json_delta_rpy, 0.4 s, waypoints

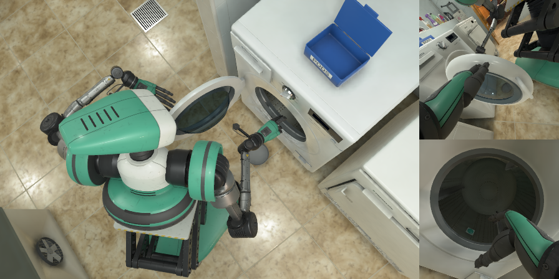R 436 -410 428, 30 -28 -91, 65 -64 41, 96, tips 15 -11 123, 23 103 125, 6 105 125, -10 41 66, -21 39 60. L 463 121 566, -8 -23 -97, 37 90 -25, 29, tips 55 -104 74, 26 -143 97, 4 -153 102, -17 -145 97, -40 -123 85. Camera 42 -378 1904, 20 17 -97, 13 -98 -15

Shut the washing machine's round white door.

{"right": {"position": {"x": -94.0, "y": 14.2, "z": 22.3}, "rotation": {"roll": 2.2, "pitch": -1.4, "yaw": 5.3}, "thumb": {"thumb_x": 0.1, "thumb_y": 0.0, "thumb_z": 0.0}, "index": {"index_x": 0.0, "index_y": 1.0, "index_z": -0.3}, "middle": {"middle_x": -0.1, "middle_y": 0.3, "middle_z": -0.1}, "ring": {"ring_x": 0.0, "ring_y": 0.0, "ring_z": 0.1}, "little": {"little_x": 0.2, "little_y": 0.0, "little_z": 0.1}}, "left": {"position": {"x": -62.3, "y": -72.5, "z": -9.3}, "rotation": {"roll": -7.2, "pitch": 1.7, "yaw": -1.0}, "thumb": {"thumb_x": 0.6, "thumb_y": -0.6, "thumb_z": 0.2}, "index": {"index_x": 0.3, "index_y": -0.4, "index_z": -0.5}, "middle": {"middle_x": 0.0, "middle_y": -1.0, "middle_z": -2.0}, "little": {"little_x": 0.2, "little_y": 0.5, "little_z": 0.7}}}
